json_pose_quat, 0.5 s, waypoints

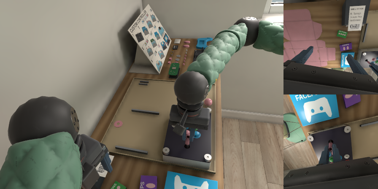R 644 76 909, 0 0 -100, 96 28 0, 12. L 741 394 1043, 0 0 -100, 0 -100 0, 110. Base. Camera 514 461 1447, 46 -61 -65, -84 -52 -11
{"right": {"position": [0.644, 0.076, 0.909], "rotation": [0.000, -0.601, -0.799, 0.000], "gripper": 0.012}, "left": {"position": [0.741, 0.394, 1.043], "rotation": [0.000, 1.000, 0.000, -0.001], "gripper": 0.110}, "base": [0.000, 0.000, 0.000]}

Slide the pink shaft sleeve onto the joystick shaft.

{"right": {"position": [0.643, 0.076, 0.883], "rotation": [0.000, -0.601, -0.799, -0.001], "gripper": 0.000}, "left": {"position": [0.742, 0.394, 1.043]}}
